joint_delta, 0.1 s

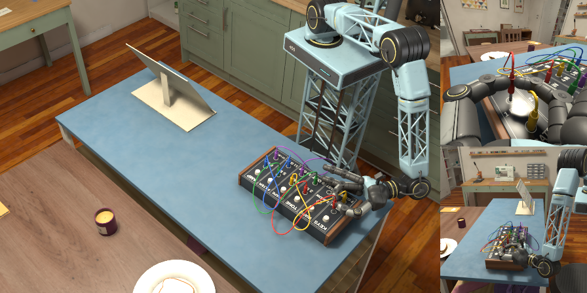R joints -74 68 3 88 -84 91 -113, 496 586 113, 93 -36 -7, -37 -93 -1, 5, tips 0 -18 158, 30 126 155, 0 10 161, -30 126 155. Torso joints 590. Base. Camera 1332 1197 1325, -38 -60 -70, -84 54 0

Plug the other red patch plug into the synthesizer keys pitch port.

R504505505497496504502495t500508496i500500500m500486492r500500500 B500500500
